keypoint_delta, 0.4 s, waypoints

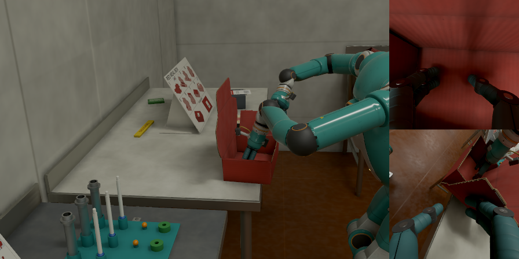R 289 652 1753, -35 66 -67, -73 -64 -25, 38, tips 0 -28 145, 12 26 147, -12 27 147. L 147 726 1527, -38 92 3, 24 7 97, 49, tips 0 33 145, 12 -33 146, -12 -33 147. Base. Camera 1548, -2 35 94, 100 5 0

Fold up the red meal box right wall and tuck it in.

R455447439515541576525551528t500500500i500503500m500500500 L498512500503502508498500488t500509502i500500500m500496501 B500500500
